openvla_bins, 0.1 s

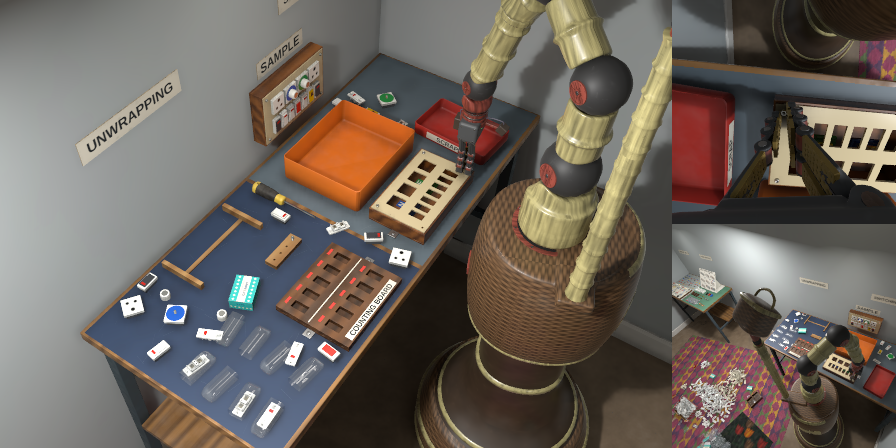R 354 -159 2022, 1 67 74, -44 67 -60, 8. Base. Camera 1474, 0 -66 -75

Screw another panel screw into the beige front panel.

129 127 129 128 155 159 0 128 128 128
